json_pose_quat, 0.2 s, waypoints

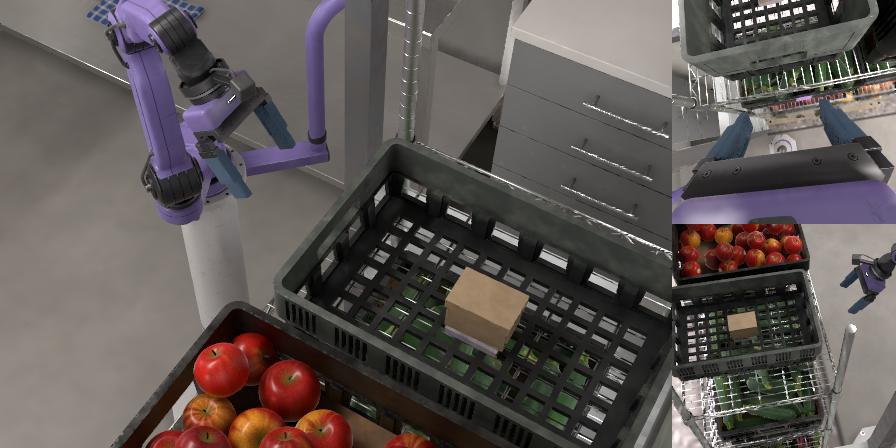R 365 72 127, 41 40 -82, 70 -72 0, 94. Camera 1259 -33 1147, -60 14 -79, 23 97 0
{"arm": {"position": [0.365, 0.072, 0.127], "rotation": [0.111, -0.884, -0.358, -0.278], "gripper": 0.094}}

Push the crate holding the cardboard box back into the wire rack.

{"done": true}
